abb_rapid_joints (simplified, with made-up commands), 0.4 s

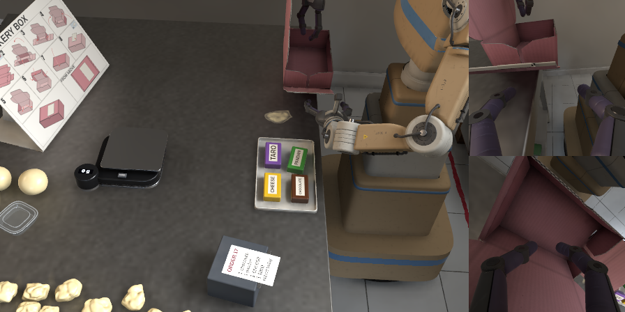R joints 97 18 -101 106 -71 -1 55, 368 -105 112, 6 15 -99, -54 83 9, 26, tips 0 -22 146, 0 21 147. L joints 20 44 -46 85 -48 30 99, 310 129 19, 5 -95 -30, -100 -4 -7, 88, tips 0 53 146, 0 -53 147. Torso joints 496. Base. Camera 538 1418 1114, 3 -69 -72, -100 -5 2
T_ROB_R: MoveAbsJ [96.5,18.1,-101.0,106.2,-71.1,-1.3,55.2], v10, fine, tool0;
T_ROB_R: g_MoveTo 25.6;
T_ROB_R: Set_thumb [0.0,-21.6,146.0];
T_ROB_R: Set_index [0.0,20.6,146.6];
T_ROB_L: MoveAbsJ [19.8,44.1,-46.3,84.6,-48.5,30.3,98.8], v10, fine, tool0;
T_ROB_L: g_MoveTo 88.5;
T_ROB_L: Set_thumb [0.0,52.5,146.2];
T_ROB_L: Set_index [0.0,-52.5,146.8];
Set_torso [495.8];
Set_base [0.0,0.0,0.0];

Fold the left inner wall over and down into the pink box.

T_ROB_R: MoveAbsJ [98.4,30.9,-105.1,112.3,-70.1,-1.9,75.0], v200, fine, tool0;
T_ROB_R: g_MoveTo 27.4;
T_ROB_R: Set_thumb [0.0,-21.7,146.0];
T_ROB_R: Set_index [0.0,20.9,146.7];
T_ROB_L: MoveAbsJ [22.6,43.6,-47.1,82.7,-48.2,30.2,98.8], v50, fine, tool0;
T_ROB_L: g_MoveTo 74.4;
T_ROB_L: Set_thumb [0.0,43.9,146.2];
T_ROB_L: Set_index [0.0,-45.3,146.8];
Set_torso [494.4];
Set_base [0.0,0.1,0.0];
